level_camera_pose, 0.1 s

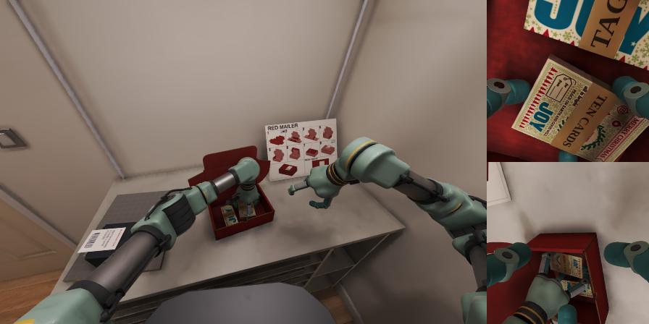R 204 414 366, -21 89 41, -42 30 -86, 69, tips 0 -42 146, 36 21 147, -37 21 147. L 15 614 444, 0 100 0, -93 0 36, 76, tips 0 49 147, 37 -21 146, -40 -23 147. Base. Camera 634, 0 62 79, 100 0 0
R551603342479589541458530414069t500500500i500500500m500500500 L504654361500600500407500536076t500500500i500500500m500500500 B500500500

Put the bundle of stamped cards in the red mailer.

Rm500501500 L504652361500600500407500536079t500503500i502498500m498499500
